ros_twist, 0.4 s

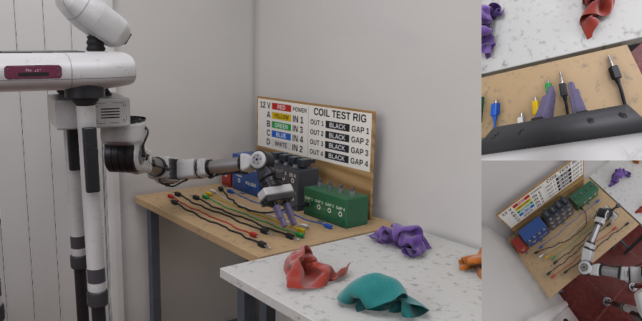R 720 -129 50, 12 -62 -77, -98 -20 1, 26. Base. Camera -156 -1826 617, 38 90 -19, 92 -39 0

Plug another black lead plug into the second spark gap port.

twist: {linear: {x: 0.001, y: -0.003, z: -0.070}, angular: {x: -0.01, y: 0.01, z: 0.01}}
gripper: {position: 0.026}
cmd_vel: {linear: {x: 0.000, y: 0.000}, angular: {z: 0.000}}
